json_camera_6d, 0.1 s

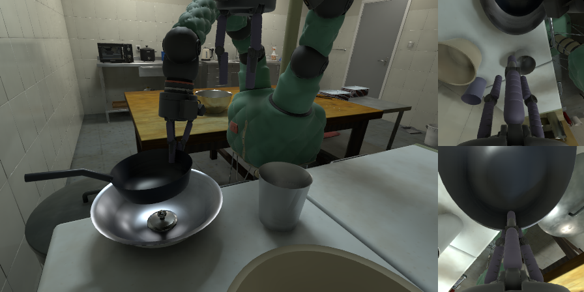R -103 26 546, -10 98 19, -99 -8 -10, 7. L 35 -109 371, -3 91 41, -40 -38 83, 42. Camera 380, 3 -91 -40
{"right": {"position": [-0.103, 0.026, 0.546], "rotation": [0.083, 0.201, -0.976, -0.992, -0.081, -0.101], "gripper": 0.007}, "left": {"position": [0.035, -0.109, 0.371], "rotation": [-0.914, 0.143, -0.379, -0.405, -0.385, 0.830], "gripper": 0.042}}

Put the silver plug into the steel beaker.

{"right": {"position": [-0.112, -0.018, 0.580], "rotation": [0.098, 0.161, -0.982, -0.983, -0.137, -0.121], "gripper": 0.000}, "left": {"position": [-0.014, -0.073, 0.401], "rotation": [-0.914, 0.136, -0.383, -0.405, -0.382, 0.831], "gripper": 0.042}}
